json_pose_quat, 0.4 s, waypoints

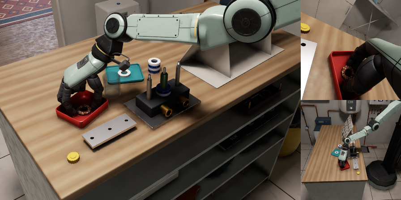R 784 199 23, 0 0 -100, 63 78 0, 43, tips 20 26 148, 30 88 150, 8 88 149, -13 48 78. Camera 208 685 628, 45 -64 -62, -81 -58 2
{"arm": {"position": [0.784, 0.199, 0.023], "rotation": [0.001, -0.334, -0.943, 0.000], "gripper": 0.043, "thumb": [0.020, 0.026, 0.148], "index": [0.030, 0.088, 0.150], "middle": [0.008, 0.088, 0.149], "ring": [-0.013, 0.048, 0.078]}}

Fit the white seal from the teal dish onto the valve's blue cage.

{"arm": {"position": [0.784, 0.200, 0.085], "gripper": 0.048, "thumb": [0.019, 0.022, 0.149], "index": [0.031, 0.090, 0.150], "middle": [0.008, 0.090, 0.150], "ring": [-0.013, 0.048, 0.080]}}
